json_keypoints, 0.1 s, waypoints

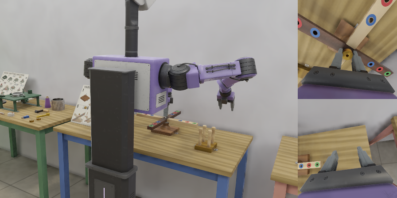R 612 -350 227, 57 1 -82, 1 -100 0, 61. L 597 53 127, 0 0 -100, 93 36 0, 31. Base. Camera -1079 -696 636, 86 46 -22, 47 -88 3
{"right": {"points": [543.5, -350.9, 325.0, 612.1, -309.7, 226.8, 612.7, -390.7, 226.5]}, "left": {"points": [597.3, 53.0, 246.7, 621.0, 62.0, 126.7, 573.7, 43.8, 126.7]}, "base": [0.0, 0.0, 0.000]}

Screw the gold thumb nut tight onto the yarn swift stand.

{"right": {"points": [542.8, -351.3, 325.9, 611.0, -309.7, 227.5, 612.2, -390.7, 227.5]}, "left": {"points": [597.5, 53.1, 241.4, 606.9, 56.6, 121.4, 588.2, 49.4, 121.4]}}
